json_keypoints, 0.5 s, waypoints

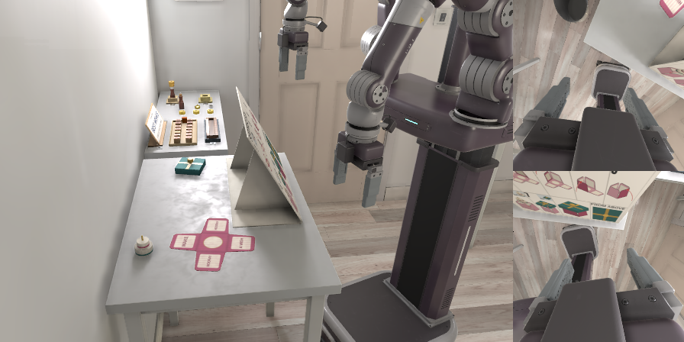R 313 -279 339, 1 0 -100, -1 -100 0, 94. L 424 209 208, 0 0 -100, 0 -100 0, 94. Base. Camera 944 815 663, -38 -80 -47, -91 42 1
{"right": {"points": [311.2, -278.9, 459.2, 313.0, -221.9, 339.2, 312.0, -335.9, 339.2]}, "left": {"points": [423.7, 208.8, 327.8, 424.2, 151.7, 207.8, 424.2, 265.7, 207.7]}, "base": [0.0, 0.0, 0.000]}

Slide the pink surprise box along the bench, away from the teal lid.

{"right": {"points": [319.9, -281.3, 456.4, 321.0, -224.1, 336.5, 320.0, -338.1, 336.4]}, "left": {"points": [431.4, 206.8, 325.0, 431.3, 149.8, 204.9, 431.3, 263.8, 205.0]}, "base": [111.7, -27.2, -0.004]}
